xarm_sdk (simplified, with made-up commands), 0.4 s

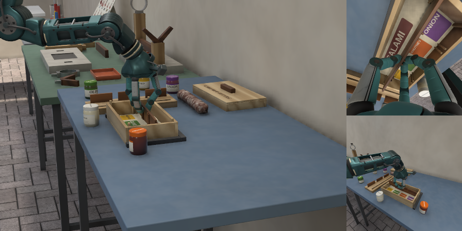R 439 4 60, 3 2 -100, -95 -31 -3, 5, tips 0 -15 152, 8 4 150, -8 4 150. Base. Camera 575 -1551 491, -3 96 -28, 100 3 -2
arm.set_servo_cartesian([438.7, 3.8, 60.2, -178.2, 0.5, -72.1])
arm.set_gripper_position(31)
arm.move_thumb(0.0, -15.1, 152.0)
arm.move_index(7.6, 4.4, 150.0)
arm.move_middle(-7.7, 4.4, 149.8)
base.move(0.0, 0.0, 0.0)

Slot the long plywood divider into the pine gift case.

arm.set_servo_cartesian([436.9, 4.8, 36.6, -178.5, 0.5, -72.1])
arm.set_gripper_position(107)
arm.move_thumb(0.0, 21.7, 123.5)
arm.move_index(-7.4, -19.6, 134.0)
arm.move_middle(6.4, -18.6, 134.4)
